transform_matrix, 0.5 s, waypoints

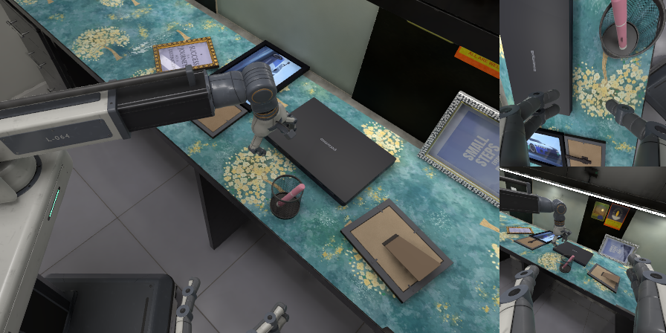R 574 -148 344, 46 87 -21, 87 -38 31, 126, tips 0 -75 146, 12 74 147, -12 74 147. L 663 314 139, 19 15 -97, -74 -63 -25, 65, tips 0 41 141, 12 -40 142, -12 -40 142. Camera 597 -303 908, 0 57 -82, 100 0 0
right matrix: -0.193 0.868 0.457 0.574 0.322 -0.384 0.865 -0.148 0.927 0.314 -0.205 0.344; gripper: 0.126; thumb: 0.000 -0.075 0.146; index: 0.012 0.074 0.147; middle: -0.012 0.074 0.147
left matrix: 0.645 -0.740 0.191 0.663 -0.765 -0.626 0.155 0.314 0.005 -0.246 -0.969 0.139; gripper: 0.065; thumb: 0.000 0.041 0.141; index: 0.012 -0.040 0.142; middle: -0.012 -0.040 0.142

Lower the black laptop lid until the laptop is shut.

done
